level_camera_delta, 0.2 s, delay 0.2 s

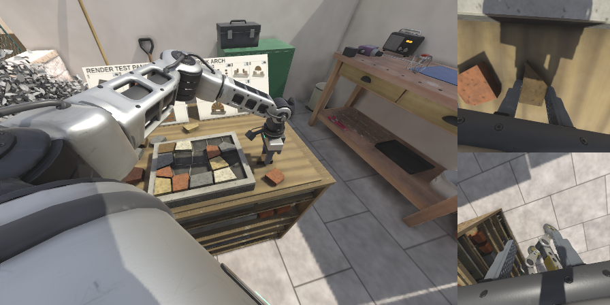R 490 289 -68, 0 100 -1, 13 -1 -99, 58. L 149 459 404, 0 100 0, -6 0 100, 37. Base. Head 37 47. Camera 497, 0 73 68, 100 0 0

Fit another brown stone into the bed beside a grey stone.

R500500500 L482453509500476500490 B500500500
